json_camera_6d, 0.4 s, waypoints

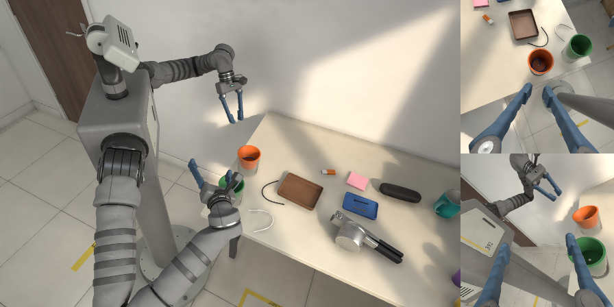R -66 54 930, -21 -52 83, 87 29 40, 124. L 25 -147 1159, 22 90 38, -84 38 -40, 24. Camera 944, 2 -70 -72
{"right": {"position": [-0.066, 0.054, 0.930], "rotation": [0.448, -0.805, -0.388, 0.868, 0.288, 0.404], "gripper": 0.124}, "left": {"position": [0.025, -0.147, 1.159], "rotation": [0.504, 0.231, -0.833, -0.835, 0.377, -0.401], "gripper": 0.024}}

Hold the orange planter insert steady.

{"right": {"position": [0.036, 0.016, 1.070], "rotation": [0.202, -0.889, -0.410, 0.979, 0.200, 0.048], "gripper": 0.124}, "left": {"position": [0.074, -0.044, 1.138], "rotation": [0.691, 0.491, -0.531, -0.723, 0.485, -0.492], "gripper": 0.020}}
